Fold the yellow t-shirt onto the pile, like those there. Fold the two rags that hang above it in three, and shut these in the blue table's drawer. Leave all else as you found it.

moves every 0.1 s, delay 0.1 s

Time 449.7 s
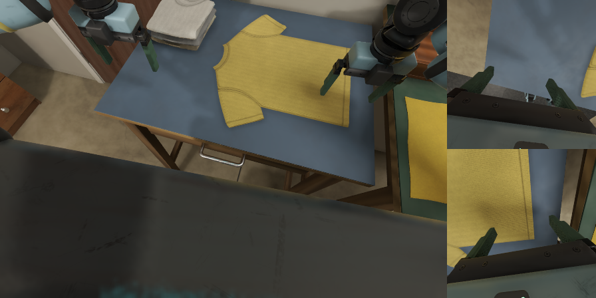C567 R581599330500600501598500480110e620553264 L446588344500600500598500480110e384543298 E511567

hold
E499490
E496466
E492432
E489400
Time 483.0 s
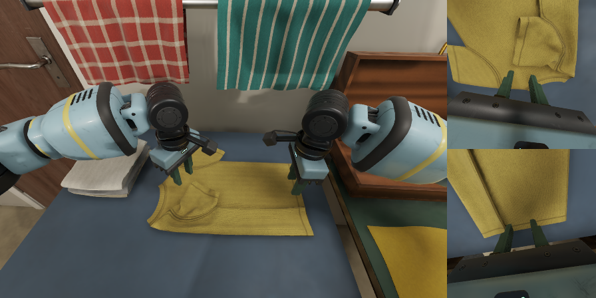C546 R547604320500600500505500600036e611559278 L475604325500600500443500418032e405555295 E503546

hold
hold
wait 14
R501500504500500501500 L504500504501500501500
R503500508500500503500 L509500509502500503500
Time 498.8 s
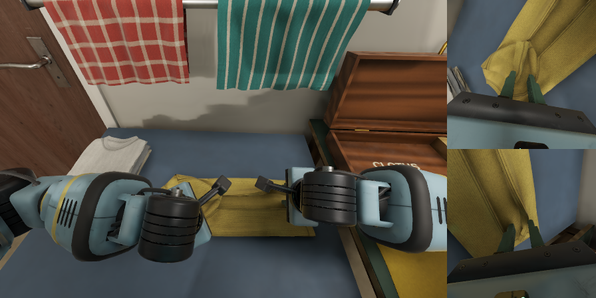C546 R542609317503586551505448586027e615566272 L486608306503586551543545422025e409573291 E503546

R498494505491500500500 L502496511491499500500e500487505
R498495506489500501497 L502496511490500500500
R499496506488500501500 L502497510489500500500
R499498506489500501500 L501499510488500500497
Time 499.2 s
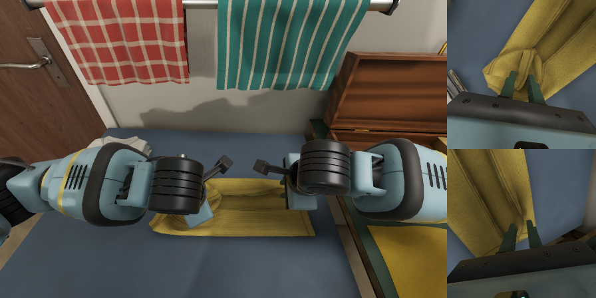C546 R541607320502594535505465594022e613564275 L487606311502593535544531416024e410569293 E503546

R500500506488500501500 L500501509488500500500
R500502507488500500500 L499502508488500500500
R500504507487500500500 L498504508487500500500
R500506507487500501500 L497506508486500501500
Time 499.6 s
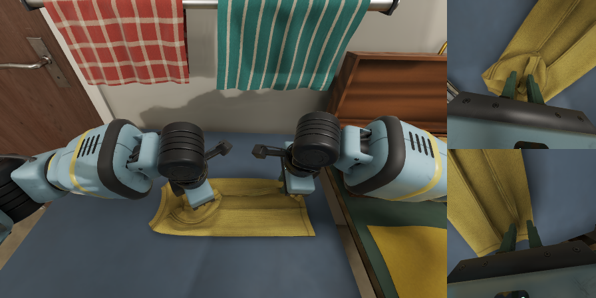C546 R541608323501598518506482598022e609563279 L486607315502598519543516411022e410568293 E503546

R500507506487500501500 L497507506487500501500
R501508504488500500500 L497508503487500500500
R500507498492500500500 L499507497487500500500e504496503
R500506493496500500500 L503505492488500501500e506490505
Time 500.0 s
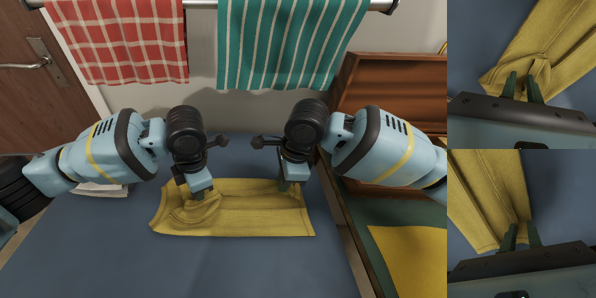C546 R542611323500600501506499600022e605564281 L486610315500600496543496410022e412568294 E503546

R500504489498500500500 L506502489491500501500e507494504
R500502487 L507500487494500500500
R499501485 L506501486497500500500
R499500485 L507500485
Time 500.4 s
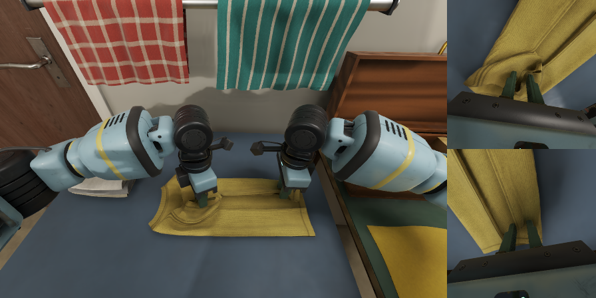C546 R541612318500600500506500600022e607565279 L488611310500599488543489410022e415567295 E503546

R500501486e507498496 L507500485
R500500487 L507499487
R499499490 L505498490501500500500e503496502
R499498492500500500503 L503498492502500500503e500493502
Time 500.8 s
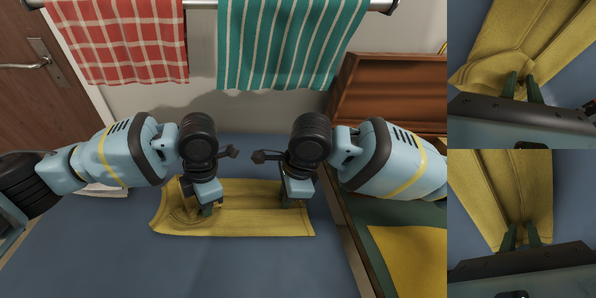C546 R541612313500600500506500600022e609565278 L491611305500599489543490410022e416567295 E503546

R500494493 L503495493503500500500e499494502
R500491494 L503492494504500500500
R500487495 L502488495504500500500
R500484496 L502485496504500499500e499486503
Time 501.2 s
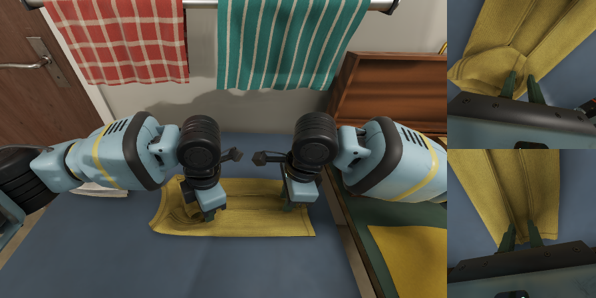C546 R541607310500600500506500600025e610563278 L492606302500600495543496410025e416565296 E503546

R500483497 L502486497503500499500e499485503
R499485498500500500503 L501487499503500500503
R499488499 L500490499
R500491500 L500492500502500500500e498490502
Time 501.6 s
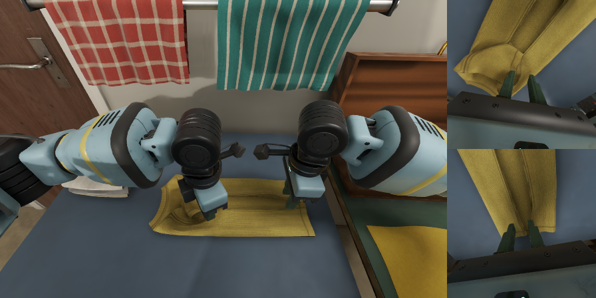C546 R541601309500600500506500600028e610560279 L492601301500600499543499410028e416560297 E503546

Le499490502
L500499500
R500500500
hold
hold
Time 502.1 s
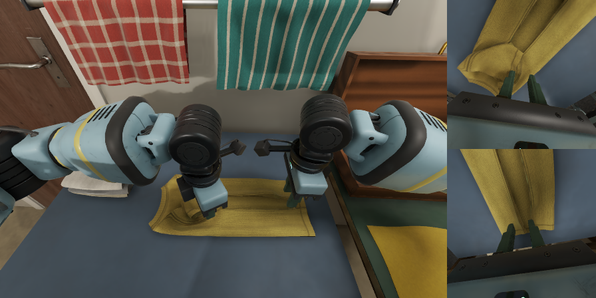C546 R541600309500600500506500600028e610560279 L492600301500600500543500410028e416557298 E503546

hold
B500502500
B500509500
B500517500
B500523500
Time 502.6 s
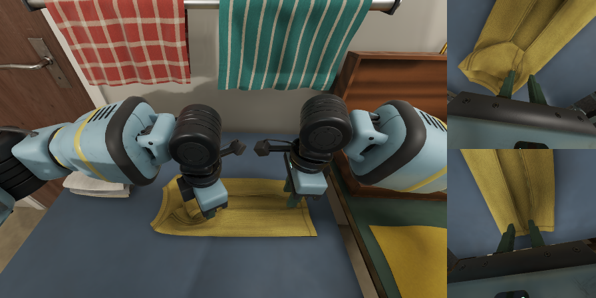C546 R540601309500600500506500600028e609560279 L492600301500600500543500410028e415557298 E503546

B500526500
B500523500
B500517500
hold
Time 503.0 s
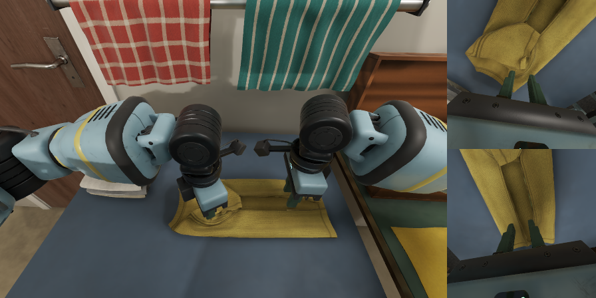C546 R541600309500600500506500600028e611560279 L493601301501600500543500410028e417557298 E503546

hold
hold
hold
hold
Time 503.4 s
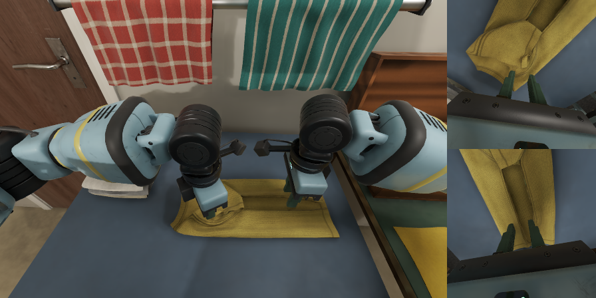C546 R541601309500600500506500600028e610560279 L492601301500600500543500410028e416557298 E503546

hold
hold
R499500498500502500500 L499500502500498500500
R498500496501505500500 L496500505500496500500
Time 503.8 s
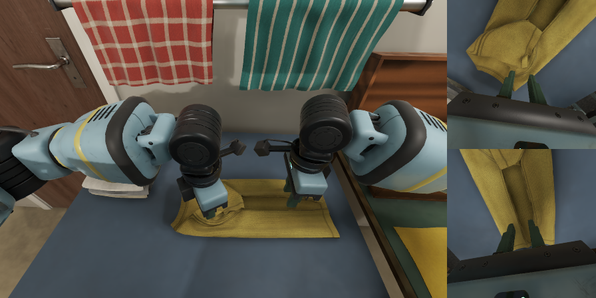C546 R540600308500600500508500600028e610560279 L492600302500600500545500411028e415557298 E503546

R496500493501509501500 L494500508500494500500
R495500490501512501500 L493500510499492500500
R492500489502514501500 L492500512499491500500
R489500489502516501503e496497503 L490500513500489501503
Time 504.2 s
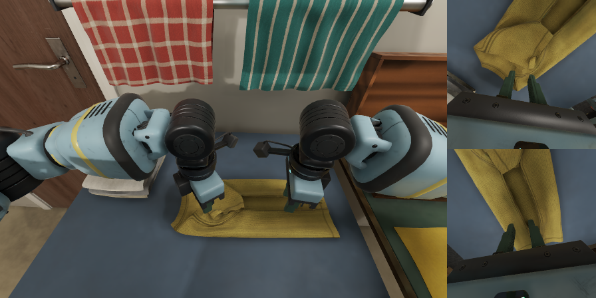C546 R538601305499600503524498597028e610561279 L489600306500600499554499416028e413557297 E503546

R487500489502517500500e494496505 L490500514500488501500
R486500489502516500500 L491500514500489500500
R485500490502516501500 L492500513499489500500
R483500490501517501500e489498508 L493500513499489500500
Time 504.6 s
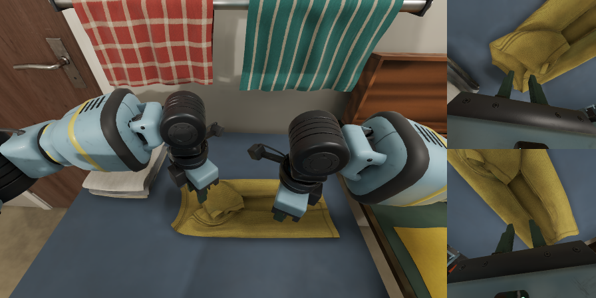C546 R532601300499600506547495588031e606561281 L485601312500600498568499427031e411557296 E503546

R482500491502517501500e487495509 L494500512500489500500
R481500492502516501500e485494510 L494500512500488500503
R480500494502516501500e482496510 L495500512500488501500
R479500495502517501503e480499510 L495500511499489501500
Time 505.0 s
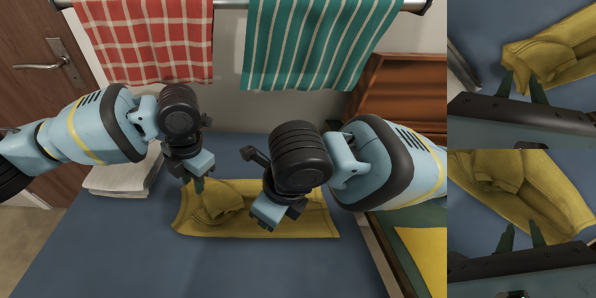C546 R523601297499600509568494573031e599559285 L483601317500600498580499440034e410557296 E503546

R478500496502517501500e479495510 L496500511499489500500
R478500497502517501500e478489511 L497501511500489500500
R477500499502516500500e476493510 L499500510500489500500
R476501499502516500500e473497509 L500500509499489499500
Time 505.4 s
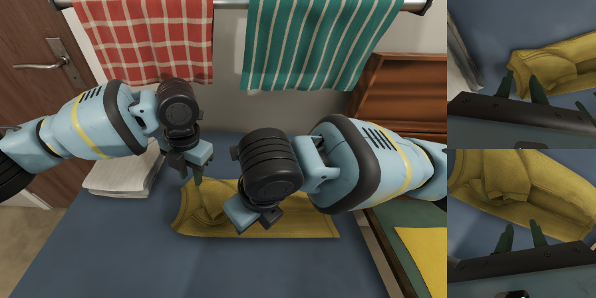C546 R513601295501599512585493553034e589556290 L482601322500600497589498455034e410557296 E503546

R474502499502517500500e470491509 L500502510499489498500
R471504500503517499500e467487510 L500504509499489497500
R468505501503516499500 L501504509499489497500
R466506500503516499500 L501506509499489497500
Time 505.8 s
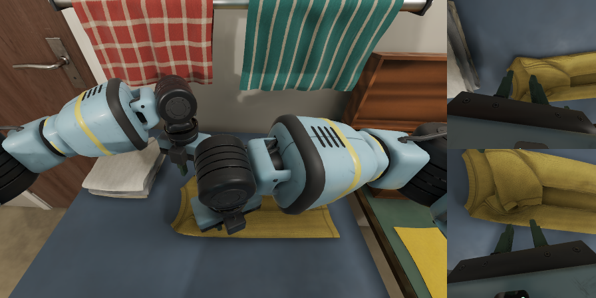C546 R498602295506599515596490526034e574552294 L482602326505600495596494473034e410558296 E503546

R464506501503516500500 L501507509499489497500
R463507501503516500500e458496500 L501508508499489497500
R465508501503515499500e460488499 L501508507499490498500
R469506502503512499500e464493497 L501506505499492498500
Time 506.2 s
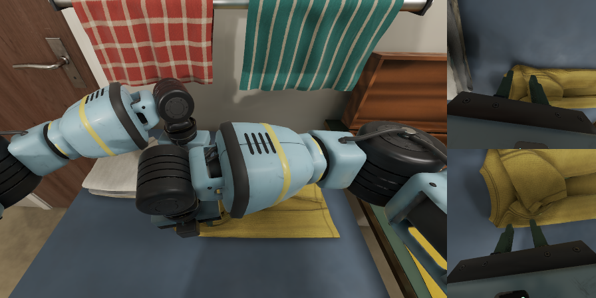C546 R484605296511598517599488505034e555551294 L482605330509599494599490487034e410561295 E503546

R477505502502509500500e473502496 L501505504499494498500
R484503501501506500500e483501497 L501503503500495499500
R492502500500503500500
R497500500
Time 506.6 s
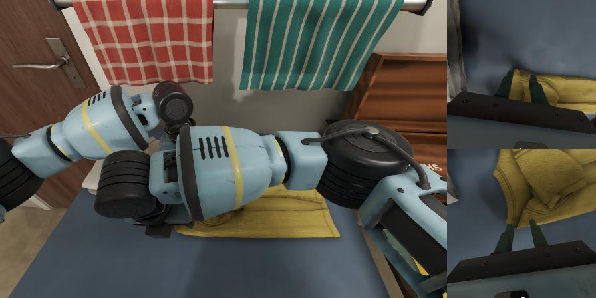C546 R477607296513598517599487494034e546551293 L483607331511599494599488494034e410562295 E503546

hold
hold
R499503501501500501500 L499504500
R497506501501500501503 L499507499
R496508501500500501500 L499508499500500501500
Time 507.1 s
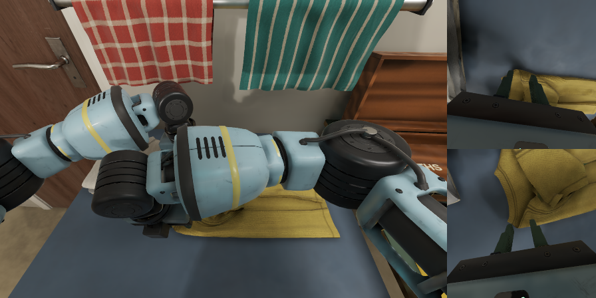C546 R476608296513598518599488494036e546552293 L482608331511599494599488494034e410562295 E503546

R496508501 L499508499500500501503
R497508501500500501500 L500508498
R497507501500500502500 L499508498500500501500
R498504500
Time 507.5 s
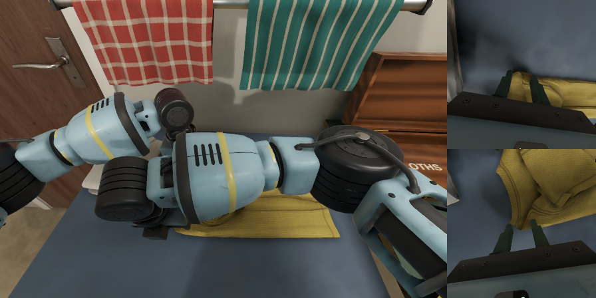C546 R475611297511598518599490494037e545554292 L482611330510599495599489494037e410564294 E503546

hold
hold
L500500500
R500501500 L500502500
R500502501 L501503500
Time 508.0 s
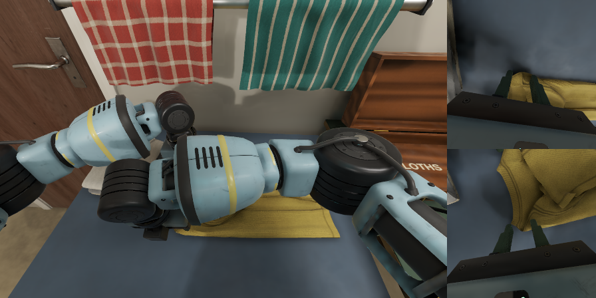C546 R474612297510598517599491494037e545554292 L482612330510599495599490494037e410564294 E503546

R500503501 L501503500
R500503500 L500503500
R500503500 L500503500500500500497
R500503501 L500503500500500500509
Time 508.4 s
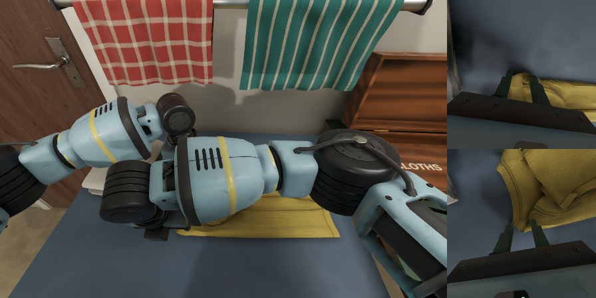C546 R474613297510598517599491494037e545555292 L482613330510599495599490494037e410565294 E503546

R501503501 L500504500
R501503501 L500504500
R500503501
L500503499
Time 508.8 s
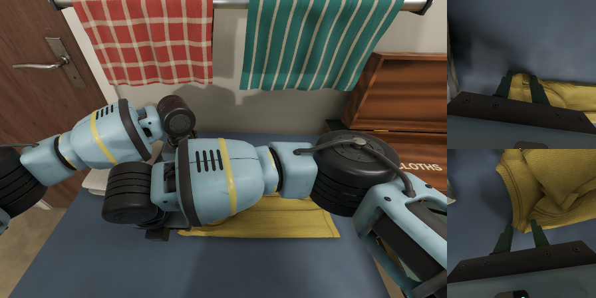C546 R474614297510598517599491494037e545555292 L482614330510599495599490494036e410565294 E503546

hold
L500503499499500500500
hold
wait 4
R501502500500500499496 L501504499499500500495
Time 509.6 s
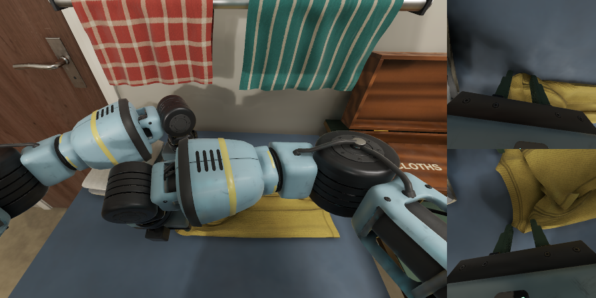C546 R474614297510598517599491494037e545555292 L482614330509599495599490494035e410565294 E503546

R502502500 L502503499
R503503500500500500490 L503503499500500499494
L503503500
R502502501500500500495 L503503500500500500494
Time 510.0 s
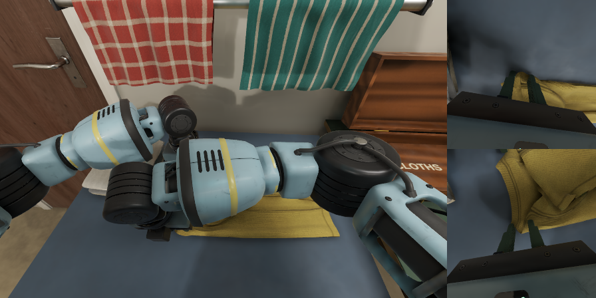C546 R475614297510598518599491494027e546555293 L483614330510599495599490494027e410566294 E503546

R503502501
R503503501500500500494 L502502500499500500495
R503503500 L502503500
R503503500500500500494 L502503500500500500494
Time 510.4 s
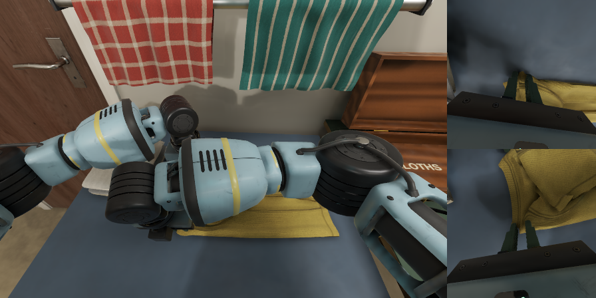C546 R476614297511598518599490494017e547555293 L484614330510599494599490494017e412566295 E503546

L502503500
R502503501500500500496 L502503500500500500496
R503503500 L502503500
R503503500 L502503500
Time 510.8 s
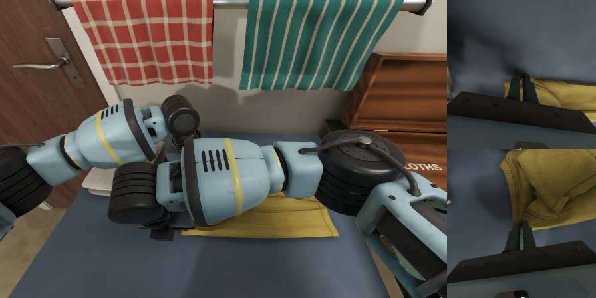C546 R477613297511598518599490494008e548555293 L485614330510599494599489494007e412566295 E503546

R503502500 L502503500
L502503500
R502503501
R501503501
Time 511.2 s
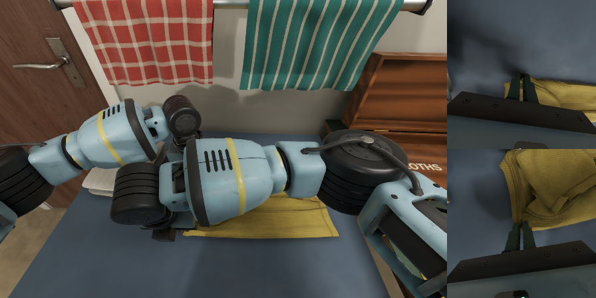C546 R478613297511598518599490494008e548555293 L485614330510599494599490494007e413566295 E503546

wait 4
L501504500
hold
hold
R500501500500500501500 L499500499500500501500
R499497500500500502500 L499496499500500502500
R498491500500500502500 L498490499500500503495
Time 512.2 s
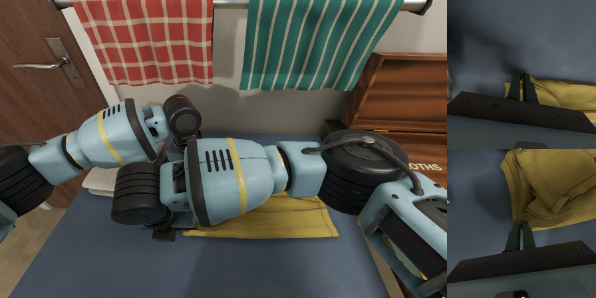C546 R477613297509598518599492494007e549555293 L485613329509599494599491494007e413565295 E503546

R496486499500500503495 L496484499500500503500
R494482498500500504500 L494480498501500503500
R492479497500500504500 L492478498500500504500
R491478497500500504500 L491477497500500505500
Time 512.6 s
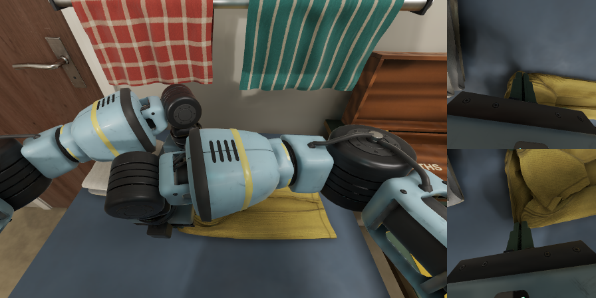C546 R474604296503598518600498494003e549553293 L482604329502600495600497494002e413561296 E503546

R490478497500500504500 L491477496500500505500
R491478496500500504500 L491477497500500504500e497477503
R493477496500500504500 L492478497500500504500e497472503
R495477497500500504500 L494477497500500504500e500472503
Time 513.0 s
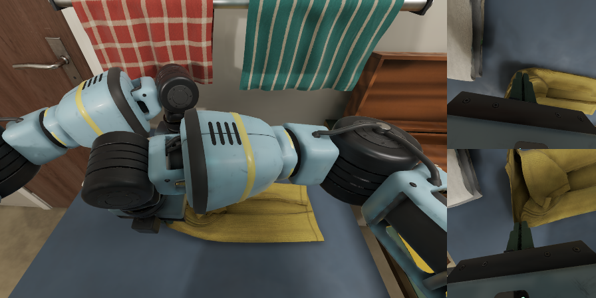C546 R471594295497598518600504494003e548549294 L478594327496600495600504494002e411552297 E503546

R496477498500500504500 L496477497500500504500e500472502
R497477498500500504500 L497476498500499504500e501472501
R497477498500500504500 L497476498500500504500e501473500
R497477498500500503500e501487500 L498476498500500503500e503471501
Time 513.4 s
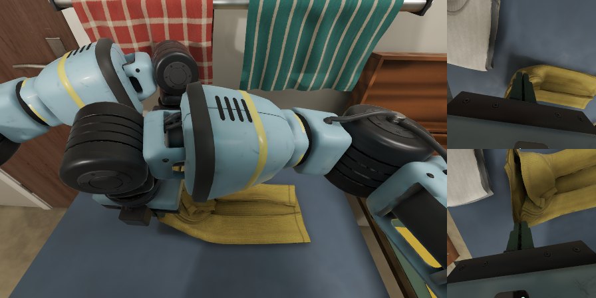C546 R469584294491598518599510495003e549544294 L477583326490599495599510494002e412539298 E503546

R498477498500500503500 L498477498500500503500e504471499
R498478498500500503500e501492500 L499478499500500503500e504472498
R499482499500500503500e501492500 L499482499500500503500e505476498
R499486499 L500486499500500502500e505481498
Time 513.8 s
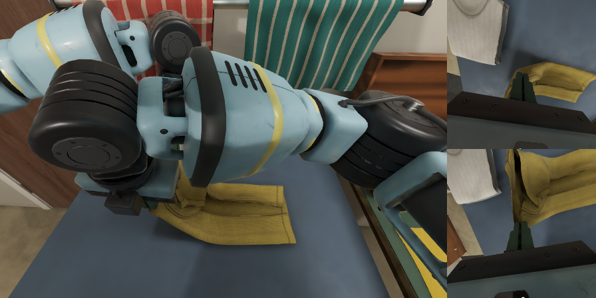C546 R469575293487598518599514495003e550540294 L476575325486599496599514495002e413527297 E503546

R499490499500500502500 L500490499500500502500e503487498
Le502493499
hold
hold
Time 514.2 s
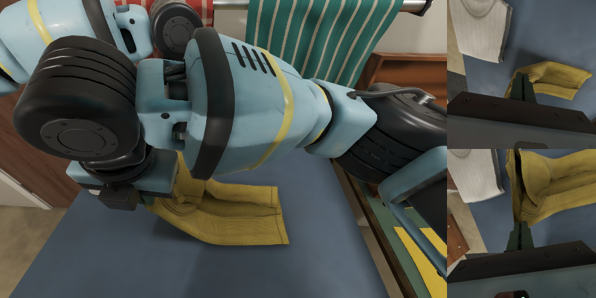C546 R469573293486597518599515495003e550539294 L476573325484599496599515495002e414524297 E503546

hold
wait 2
R504502500 L503504500
R509505500500500501500 L507508500500500501500
R516508500500501503500 L512512500501500503500
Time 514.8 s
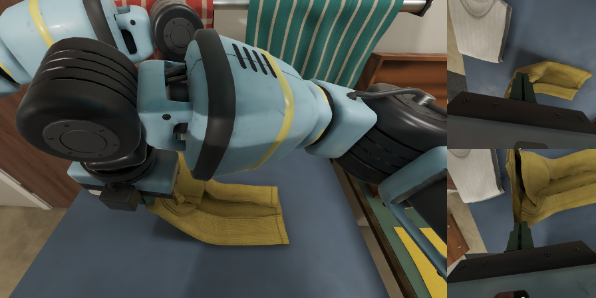C546 R470574293486597518599516495003e552540294 L477574325484599495599515495002e416525297 E503546

R520509500500501503500 L515514500501500503500
R521508499500500503500 L516513500500500503500
R521506499500500503500 L516511500500500503500
R522505499500500503500 L517509500501500503500
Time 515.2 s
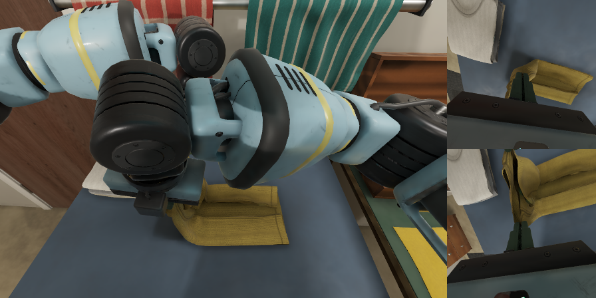C546 R480577293481596519598521494003e563544295 L485580325479598496598521495002e424527299 E503546

R523505499500500503500 L517507500501500503500
R523504499500500503500 L517505500500500504500
R521502499500500503500 L517504500500500504500
R517501499500500503500 L514502500
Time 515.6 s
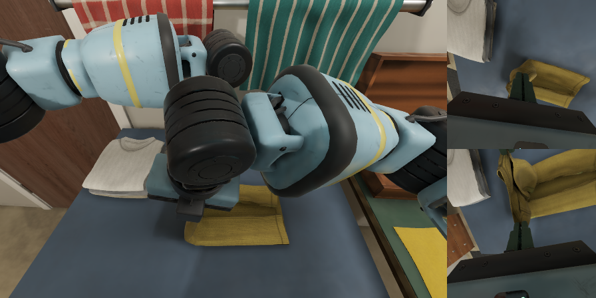C546 R489579292476595519597526494003e575548294 L492583325474596497596526495002e434528301 E503546

R513501499500500502500 L510501499500501501500
L504500500500500501500
R501500500 L501500500e503495499
L500500500500500500500e500496499
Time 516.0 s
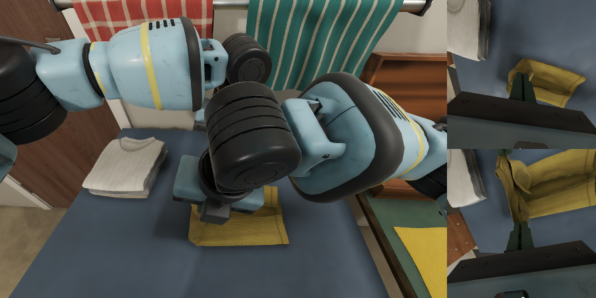C546 R493579292474595520596527494003e580550293 L495583325472596497596528495002e437527301 E503546

hold
hold
hold
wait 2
B500495500
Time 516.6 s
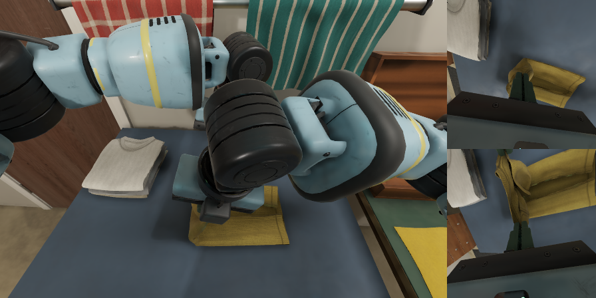C546 R493579292474595520596527494003e579549293 L495583325473596497596527495002e437527300 E503546

B500487500
B500480500
R503500500 B500475500
B500475500
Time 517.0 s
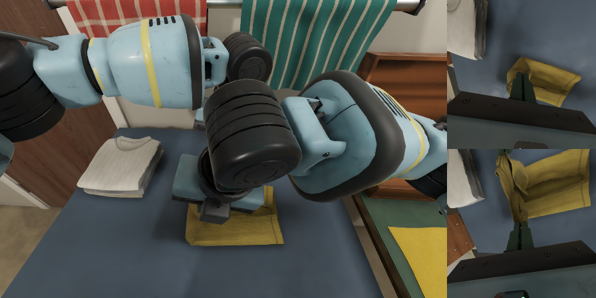C546 R493579292475595520596527494003e580549293 L495583325473596497596527495002e437527300 E503546

B500479500
B500487500
hold
hold
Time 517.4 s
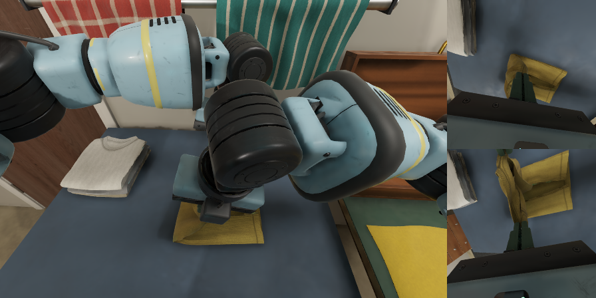C546 R493579292474595520596527494003e579549293 L495583325472596497596528495002e437527300 E503546

hold
hold
hold
hold
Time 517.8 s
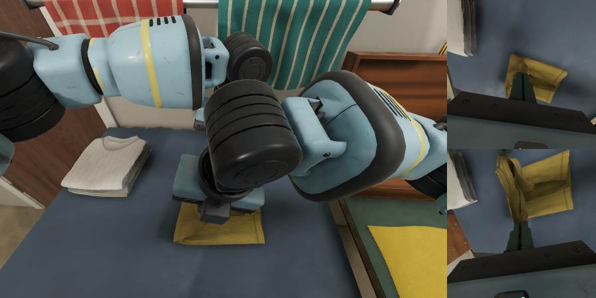C546 R493579292474595520596527494003e579549293 L495583325472596497596527495002e437527300 E503546

hold
hold
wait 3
Le499506501
Le500512503
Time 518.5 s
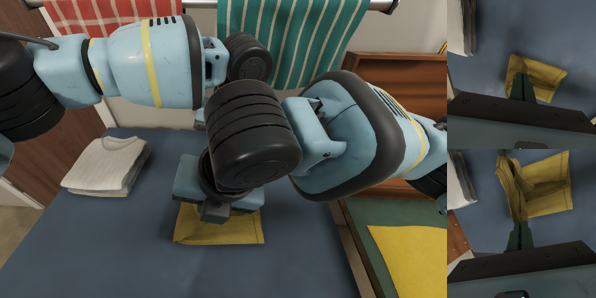C546 R493579292474595520596527494003e580549293 L495582325473596497596527495002e437528301 E503546

Le499515502
R501501500 L501501500
R504503500500500501500 L503502500500500501500
R509504499 L506504500
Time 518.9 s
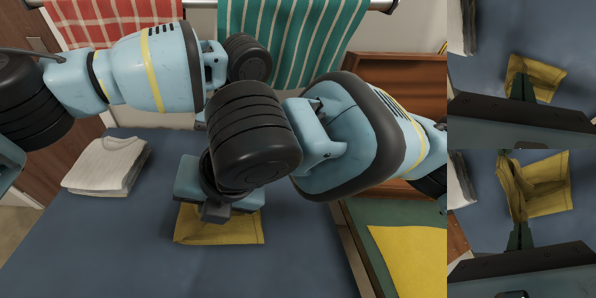C546 R494580292474595520596528494003e581550293 L496583325472596497596528495002e438532301 E503546

R513506499500500502500 L509506499500500502500
R515508499500500503500 L511508499500500503500
R518510499500500503500 L513510499500500503500
R519512499500500503500 L514511500501500503500
